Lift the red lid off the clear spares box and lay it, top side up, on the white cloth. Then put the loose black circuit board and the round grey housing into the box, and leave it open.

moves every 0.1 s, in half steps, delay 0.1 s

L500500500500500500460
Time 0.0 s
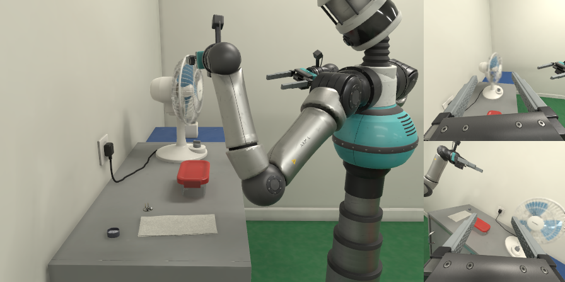C517 R554545560409507459459476588080e636600565 L496520498483507598598496518080e526579423

R492512496500498498500 L494510508498496498460
R480528490502492494500 L486524522494488494461
R464550484502488490500 L474544540490480488500
R452570481504482488500 L465562556486472484500
R446584479504480484500 L461574562482466482500
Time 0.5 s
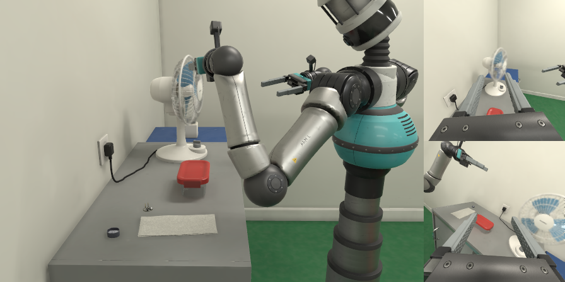C517 R548553558412512454452477585080e634600564 L491527504473513595595491529043e527579422

R444588477506478482500 L461580562480464480500
R444590479506478482500e462496498 L465582560480462478500
R444592479506476482500e456494498 L469586556480462478500
R456576484504480484500 L478570540484468482500
R474548490504488490500 L488544522490478490500
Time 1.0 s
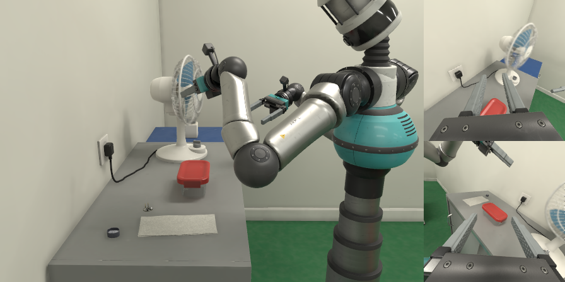C517 R533577552427527437432483571080e626600563 L482548520449537578578483560036e521566418

R486528494502494494500 L496526512494486494500
R488524496502494494500 L496522510494490494500
R488524498502494494500 L496520514494492494500
R488524498502494496500 L496522512494490494500
R488524496502494496500 L494522504496488494500e486466512
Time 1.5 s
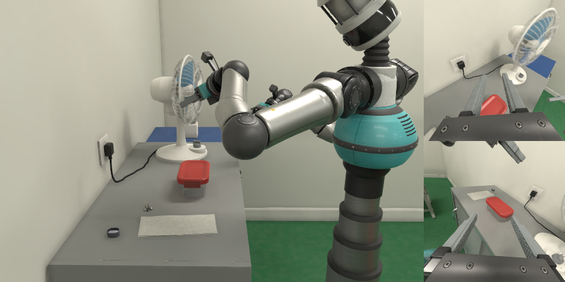C517 R529585550434532432426486566080e621598564 L481556524442545568569482570036e515552419

R486526496502494494500 L494524506496488494500e482532534
R476544494502488490500 L496542518490484488500e471584574
R466564492504482486500 L500558526486476484500
R462576494504480484500 L504570532482470482500
R460582494506478482500 L510574530480464480500
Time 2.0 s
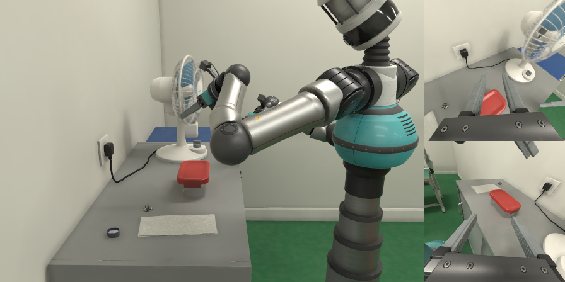C517 R522597549445539426418491556080e614595565 L479567528437556554554482582036e509560432

R464576496506480484500 L518576528480462478500e485536618
R474556500504484486500 L524576524478462478500e489512604
R486536500504490490500 L530570522478462480500e493500598
R494516502 L538566524480462480500e493480590
R498506502 L538556520482468482500e489458570
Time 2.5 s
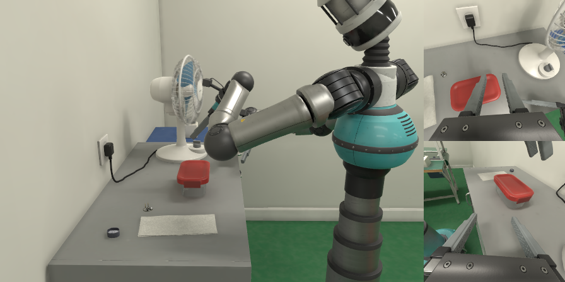C517 R515612547462547420410500543080e598584566 L485586536437575519520492598036e506569463

L528540512486476486500e491456552
R500502500 L518526506492484490500e494470530
L510514502e496482512
L504506500500498498500e496486502
Le496488498
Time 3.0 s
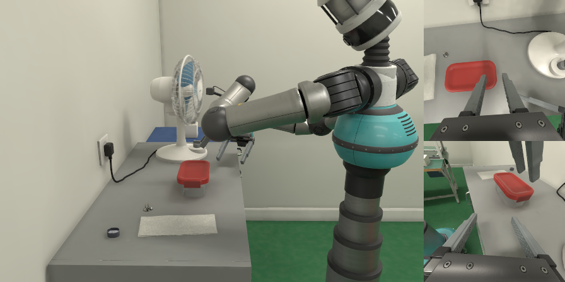C517 R515612548462547421410500543080e598584565 L491594538442581502503500600036e504560475

L500500500500500498500
hold
hold
L486514500e498492496
L474530500e494484486
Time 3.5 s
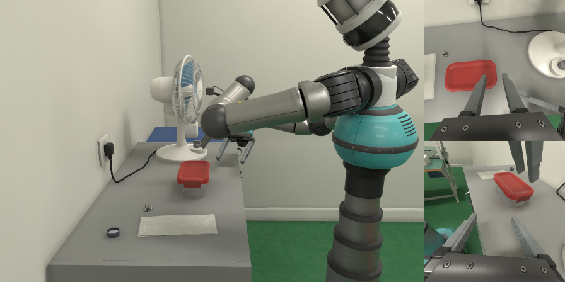C517 R515612548462547421410500543080e598584566 L491594538443582502503500600036e503558475

L466540498e494482486
L466542500500500500500e496490488
L476540500
L490534500
L500526500
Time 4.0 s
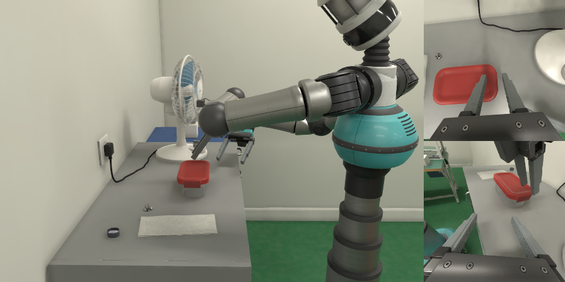C517 R515612548462547421410500543080e598584565 L483605538443582501502500600036e502556472

L500518500
L500510500
hold
hold
L500506500500500500464
hold
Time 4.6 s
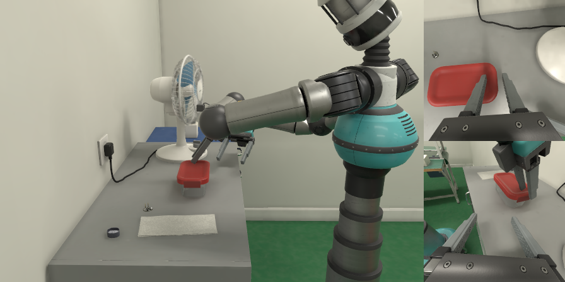C517 R515612548462547421410500543080e598584565 L483607538442582501503500600035e503558472

L502506500
hold
hold
hold
L502504498
L504500498
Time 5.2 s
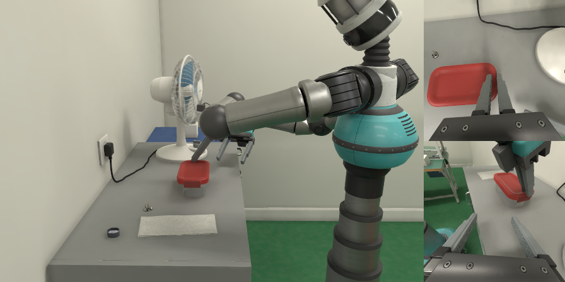C517 R515612548462547421410500543080e598584565 L483607538442581502503500600011e503558472

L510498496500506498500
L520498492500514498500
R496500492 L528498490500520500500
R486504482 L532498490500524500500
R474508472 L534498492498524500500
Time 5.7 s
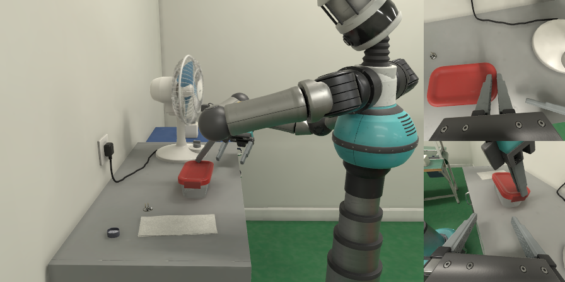C517 R514612547462547421410500543080e598584565 L488607537443582508514499599011e502558468

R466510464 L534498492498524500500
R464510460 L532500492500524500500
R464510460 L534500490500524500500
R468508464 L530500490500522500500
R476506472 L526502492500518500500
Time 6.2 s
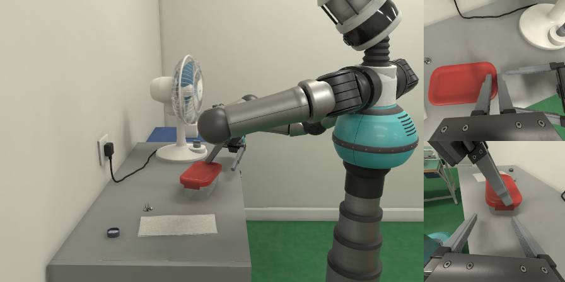C517 R505615537462547420410500543080e591582560 L497607534446582521536500593012e502557461

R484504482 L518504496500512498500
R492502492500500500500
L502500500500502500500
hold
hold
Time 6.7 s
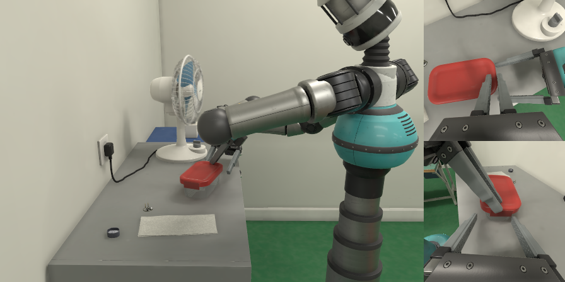C517 R502615533462547420410500543080e587580558 L500607533448582525543500590013e502557458

hold
hold
hold
R484504492
R472508482
R470512470
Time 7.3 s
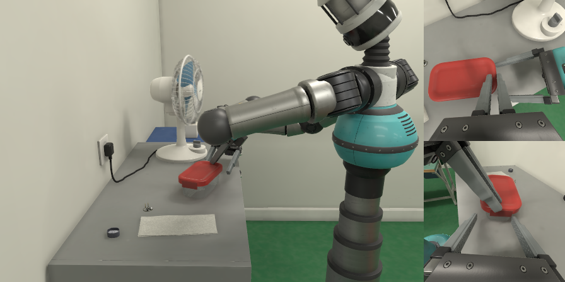C517 R501616533462547420410500543080e586579557 L500607533448582525543500590011e502557458

R478520464
R484520468
R488516476
R494510484
hold
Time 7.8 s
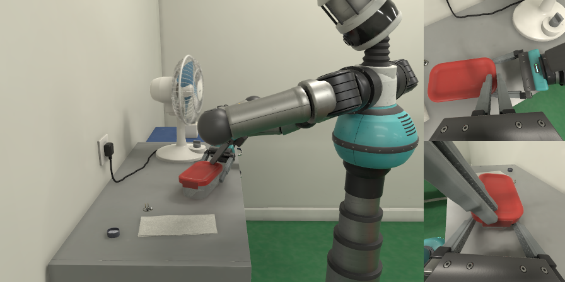C517 R495620525462547420410500543080e579572551 L500607533448582524542500591011e502557458

hold
R502500498500498500491
hold
R502500498
hold
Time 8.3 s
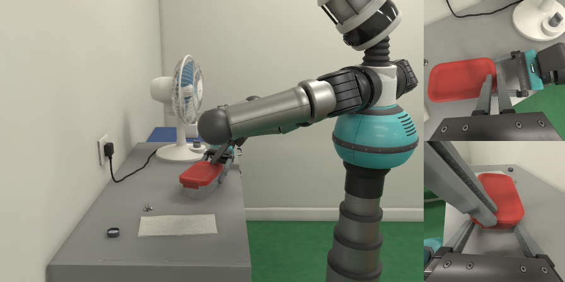C517 R495620525462547420410500543077e578571551 L500607533448582524542500591011e502557458

R500502498500500500491
hold
hold
L498492502
L498484502
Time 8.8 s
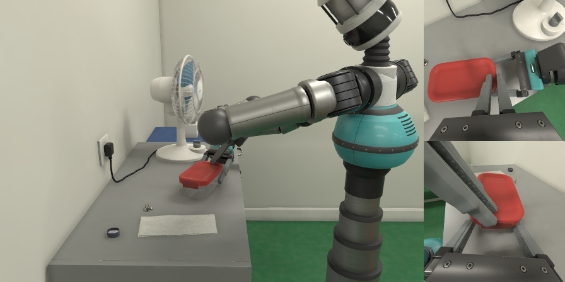C517 R495620524462547420410500543077e578571551 L500607533448582524542500591011e502557458

R502504500 L498476502
L500470504
L500474500
L500478498
L500474498
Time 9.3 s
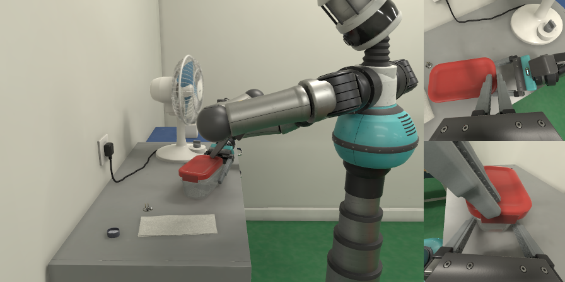C517 R495620524462547420410499543077e578571551 L500601533448582525543500590011e501555458

L500472500e496480504
L500482500
hold
L500500500
hold
R502504500500500498510 L498500498500498500500
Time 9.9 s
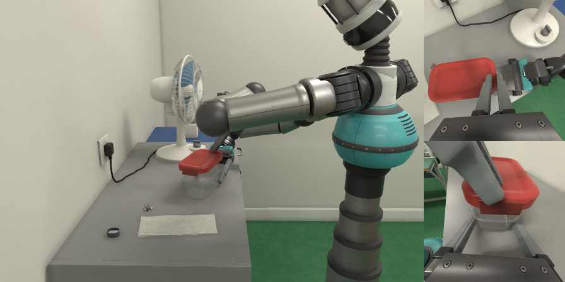C517 R495620524462547420410499543077e578571550 L500597533448582525543500590011e501552458

R502502500 L490500486500490500500
R502498502 L480500470498478500500
R506488516 L470500456498466500500
R514482532 L461500444500456500500
R520476544 L457500438500452500500
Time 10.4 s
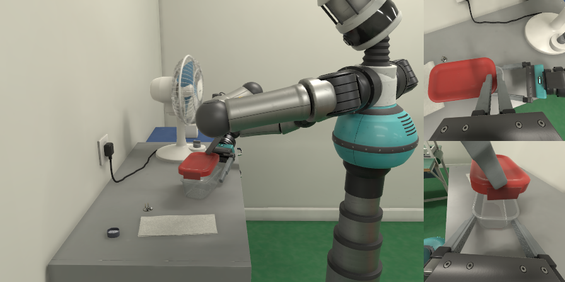C517 R496619527462547420410500543080e579572552 L495597526445582514525500597011e501552457

R525468550 L457500436500450500500
R527454548502502498500e536526532 L459500438498452502500
R530444544504506496500e544534530 L461500438498452502500
R534436536508510494500 L463500440500454500500e502492484
R538430526512514492500 L465498444500456500500e500482484
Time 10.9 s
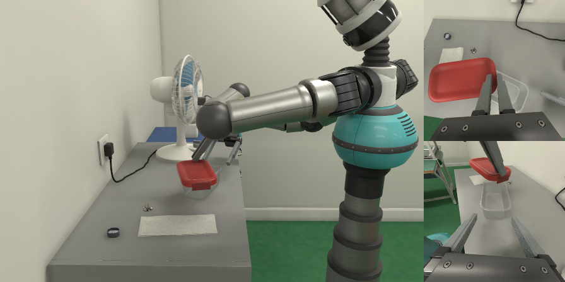C517 R503608539461550423411501546080e588579560 L484597509444582488480500598011e501552452

R550442527516520488500 L463500442500456500500e500478482
R566460537522526484500 L463500440500454500500
R574478543524530482500 L463500440498452500500
R572488543524530482500 L463502440498450500500e502492486
R560496535520524484500 L463504440500452502500e502486486
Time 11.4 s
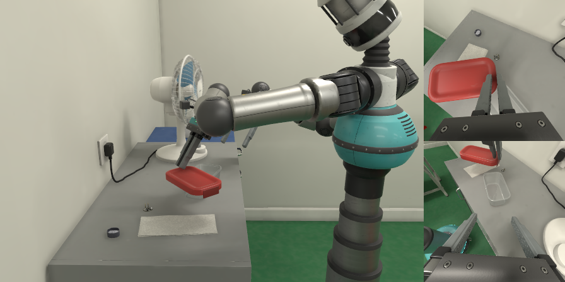C517 R520597549453569444424501565080e604586569 L475597494454582466441500580011e502548447

R544500526514518488500 L463508438500452502500
R526502514508510494500 L465514440500452500500
L465520440500452500500
L465528440498452500500
R498500500 L465536442500452500500
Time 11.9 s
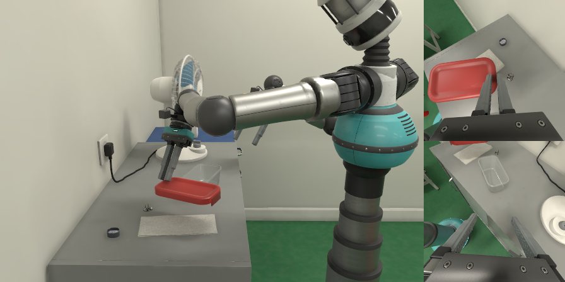C517 R528597554452577457433500574080e613587573 L465601477474582449411500546011e502547444

L465548444500452502500
L465558444500452502500
L471560450500458500500
R500500500 L478552462500468500500
L486538476500480502500
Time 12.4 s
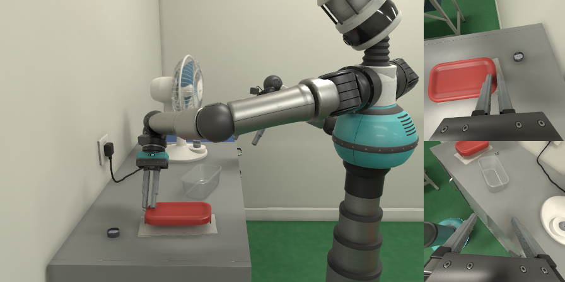C517 R528597554453577457432500574080e613586573 L457614463497582443400500505011e502552447

L494526490
L498516500500498500500
L500506500
hold
hold
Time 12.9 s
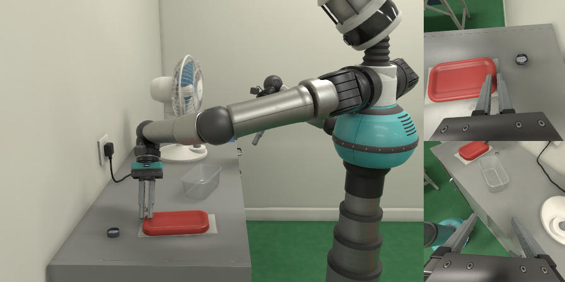C517 R528597554452577457432500574080e613586573 L455619461501582443400500499011e502554450

L500502500500500500510
L500502500500500500508
hold
hold
L500496502500504500500
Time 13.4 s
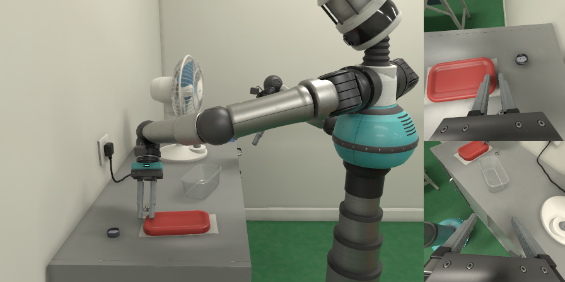C517 R528597554453577457432500574080e613586573 L455620461501582443400500499019e502554450

L498486508500512500500
L496476514500522500500
L494470522500532500500
L492468528500540500521
L490472532500544500500
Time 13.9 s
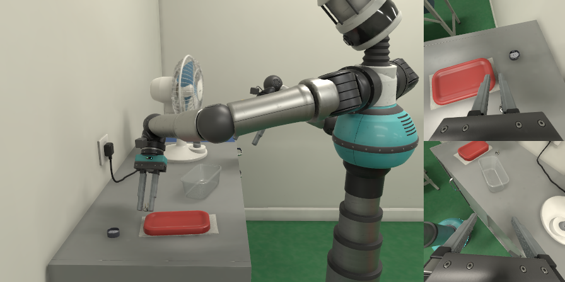C517 R528597554453577457432500574080e613586573 L454614465490582443402500518019e502552448

L490482532500546500500
L492490532500546500500
L492498534500546500500
L492504534500544500500
L492506534500544498500
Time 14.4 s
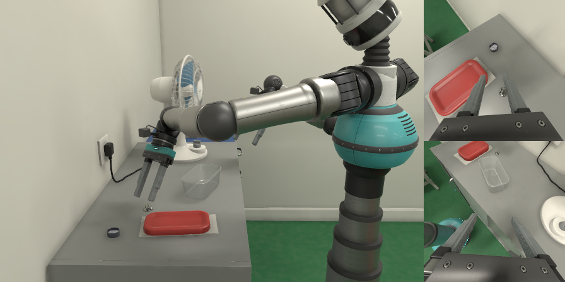C517 R528597554453577457432500574080e613586573 L452611474467582453418500557040e503550444

L494508534500544498500
L496508532502540500500
L496508522502530500500
L496506514500518500500
L498504508500508500500
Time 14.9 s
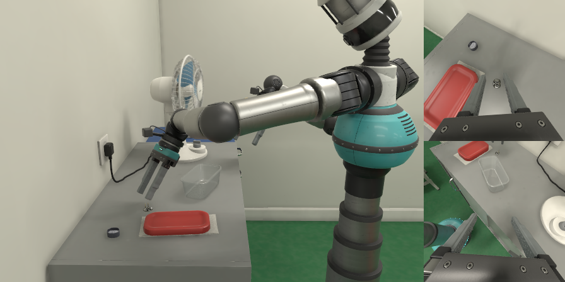C517 R528597554453577457432500574080e613586573 L451613481453582467442500581040e504550440

hold
hold
L500500500500500500500
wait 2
L502516500
L502534500e498506508
L502544500e498506508
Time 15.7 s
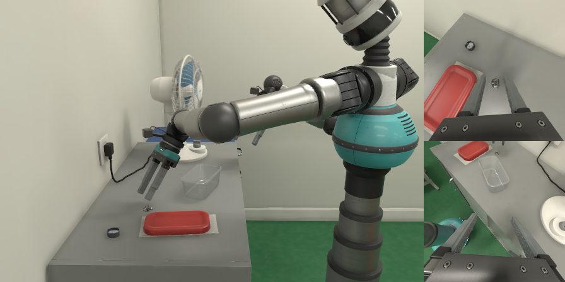C517 R528597554453577457432500574080e613586573 L451614482453582468443500582040e504550441

L500540500
L500532500
L500522500
hold
L502506500
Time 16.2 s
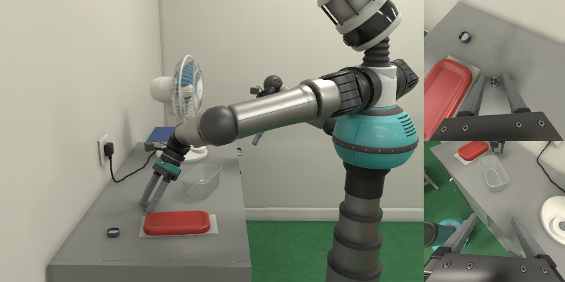C517 R528596554453577457432500574080e612587573 L451623482453582467443500582039e504552443

hold
hold
L502506500500502498479
hold
hold
hold
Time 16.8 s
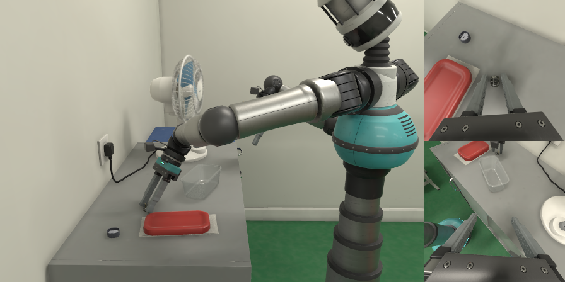C517 R528597554452577457432500574080e612587573 L451623482452582468444500583027e504552442

L500506498
hold
L500506498500500498495
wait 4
L506486504500506498500
L514462512500512498500
L524432522500522498500
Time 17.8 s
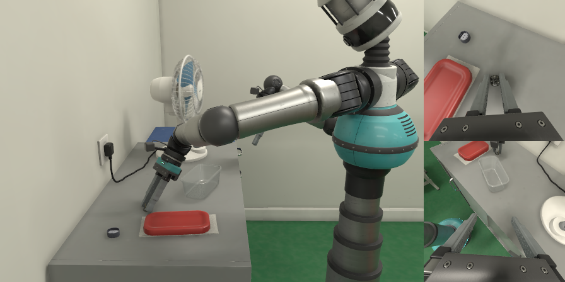C517 R528597554453577457432500574080e612587573 L451623482452582469445500584022e504552442

L536416530500530498500
L544416540500540496500
L551430545500546496500
L555456547500548496500
L557480547500548494500
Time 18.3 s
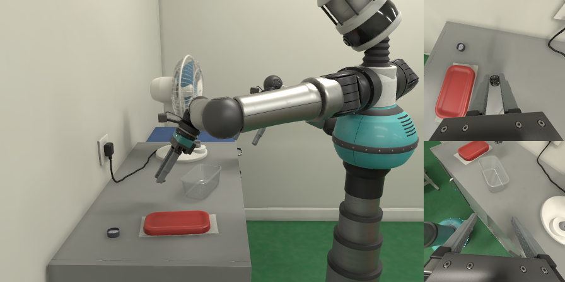C517 R528597554453577457432500574080e612587573 L461603491447583485474501596022e505545435

L557496549500548494500
L559504551502550494500
L559512549502550494500
L555516545500546496500
L542516536500536496500
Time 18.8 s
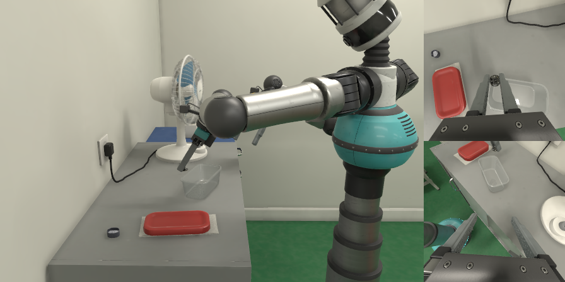C517 R528597554453577457432500574080e612587573 L477601505449586509519501598022e507545432

L530512524500524496500
L516506512502512498500
L506504504502506500500
L502502500500502500500
hold
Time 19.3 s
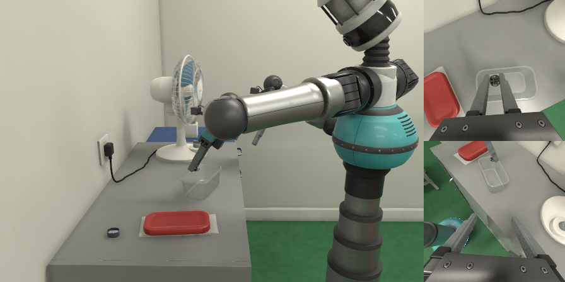C517 R528597554453577457432500574080e612587573 L484604510454586520539500592022e507546432

hold
hold
L500516500
L500536500
L500550498e498506508
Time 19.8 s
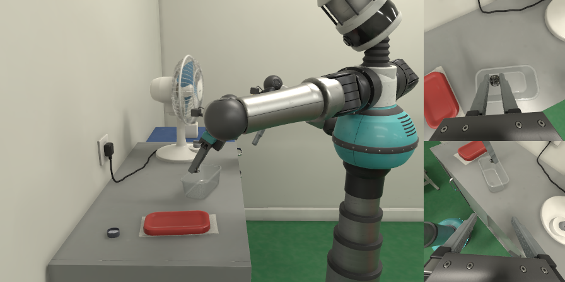C517 R528597554453577457432500574080e612587573 L484606510454587519539500592022e507546432

L500556500
L500554500
L502550500
L500536498
L500524500
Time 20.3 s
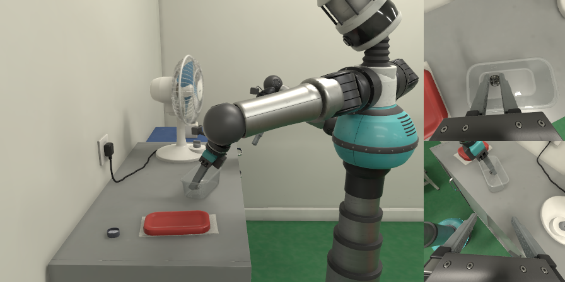C517 R528597554453577457432500574080e613587573 L484620510454587519539500592022e506549434

hold
L500504500
hold
hold
L500500500500500500510
L500500500500500500509
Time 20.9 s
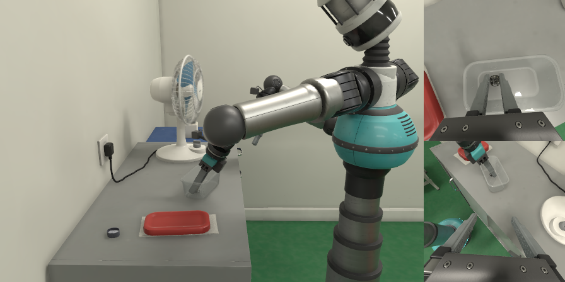C517 R528597554453577457432500574080e613587573 L484622510454587519539500592022e506550434

hold
hold
L500496500
L500478500
L500456500
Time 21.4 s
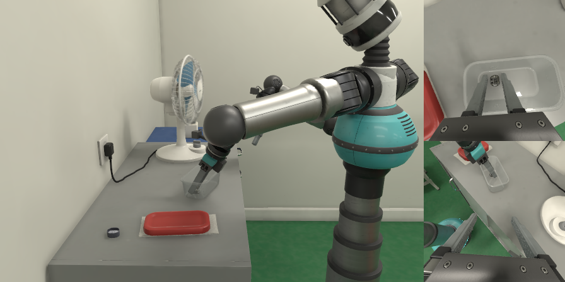C517 R528597554453577457432500574080e613587573 L484622510454587519539500592031e506550434

L496432496
L488418488500498500517
L466436460500494502500
L445468435500492504500
L433490421502490504500
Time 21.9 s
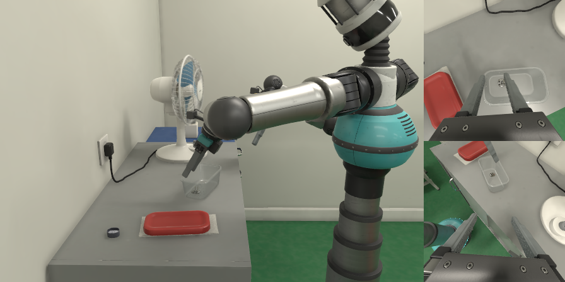C517 R528597554453577457432500574080e612587573 L479605504452586518536500593047e508545428

L431498417502490504500
L429498417500488504500
L429498417500488506500
L431500417502490506500
L431500417502490504500
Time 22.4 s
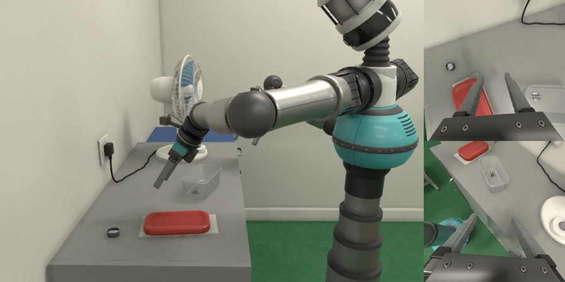C517 R528597554453577457432500574080e613587573 L461604482447584514526500596048e518539414

L429498417500488504500
L429500419500488506500
L431500417500488506500
L433502417502490504500e506502492
L441516429502492504500e498508500
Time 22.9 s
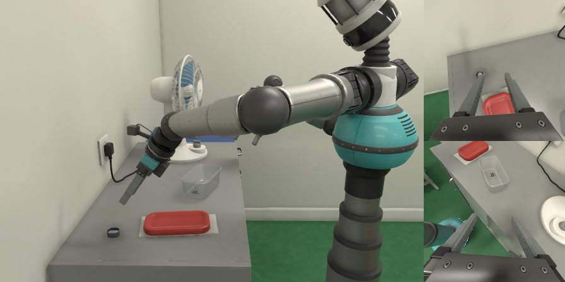C517 R528597554452577457432500574080e613587573 L442604459443581509516500599048e523536409

L451534443500492504500
L474542468
L492538490
L500522498
L500510500
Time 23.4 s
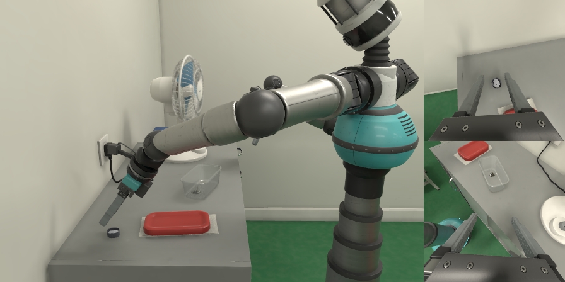C517 R528597554453577457432500574080e613587573 L434613449441580507512500599048e521538411

hold
hold
hold
L504514502
L508528504
L506538504
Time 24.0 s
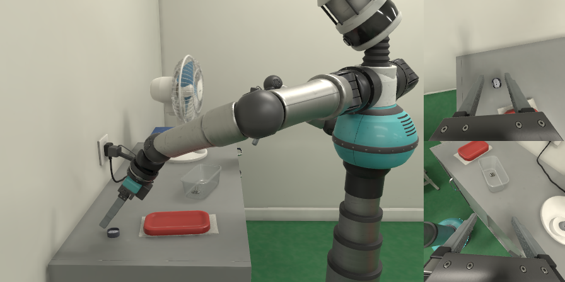C517 R528597554453577457432500574080e613587573 L434614450441580507512500599048e521539411

L504538502
L502530500
L500518500
hold
L500502500
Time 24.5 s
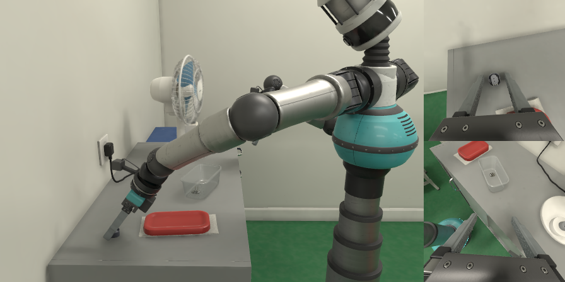C517 R528597554453577457432500574080e613587573 L435623450441580507512500599048e519540413

L500500500
L500500500500500500477
hold
hold
hold
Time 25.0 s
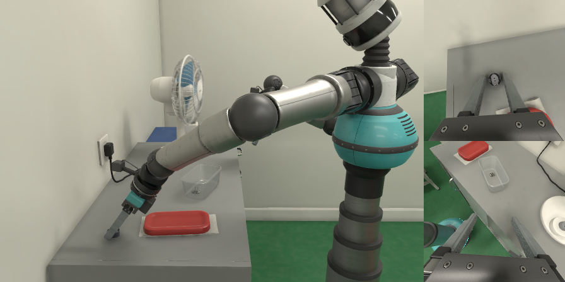C517 R528597554453577457432500574080e613587573 L435623450441580507512500599033e519541413

hold
hold
L500500500500500500497
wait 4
L510484514
L524468530500502500500
L539450550500506498500
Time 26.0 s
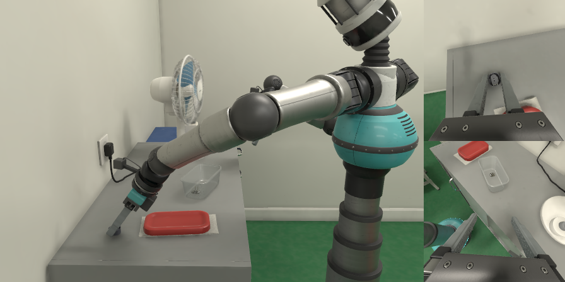C517 R528597554453577457432500574080e613587573 L436621452441580507512500599027e519540413

L549440563500508496500
L557440573498508496500
L561450579498508496500
L565462583500510496500
L569472587500510496500
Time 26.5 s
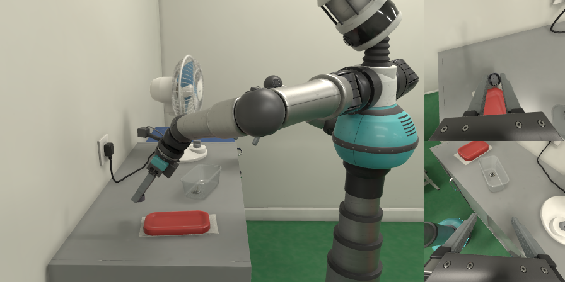C517 R528597554453577457432500574080e613587573 L451606470444582511519501598027e521538411

L569486589500510496500
L571496591498510494500
L571500591498510494500
L571500591500510496500
L571502591500510496500e459518562
